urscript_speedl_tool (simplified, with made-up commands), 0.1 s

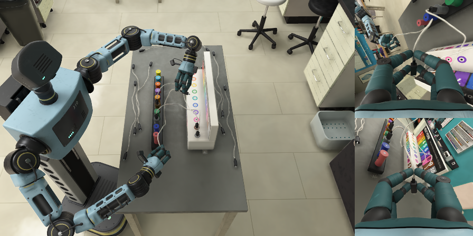R -65 1102 604, 39 31 87, 72 -69 -8, 0, tips 19 -8 129, 19 8 130, -19 12 131, -19 -13 131. L 17 1011 883, -27 66 -70, 33 75 58, 0, tips 19 7 128, 19 -9 130, -19 -12 131, -19 12 131. Base. Camera 1306, 0 82 58, 100 0 0

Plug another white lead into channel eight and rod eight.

right: speedl(in_tool([0.030, -0.057, 0.009, -0.16, 0.16, 0.25]), a=5)
right: rq_move(255)
right: set_thumb([0.000, 0.000, 0.000])
right: set_index([0.000, 0.000, 0.000])
right: set_middle([0.000, 0.000, 0.000])
right: set_ring([0.000, 0.000, 0.000])
left: speedl(in_tool([0.006, 0.058, -0.009, 0.25, -0.24, -0.65]), a=5)
left: rq_move(255)
left: set_thumb([0.000, 0.000, 0.000])
left: set_index([0.000, 0.000, 0.000])
left: set_middle([0.000, 0.000, 0.000])
left: set_ring([0.000, 0.000, 0.000])
set_base([0.000, 0.000, 0.00])
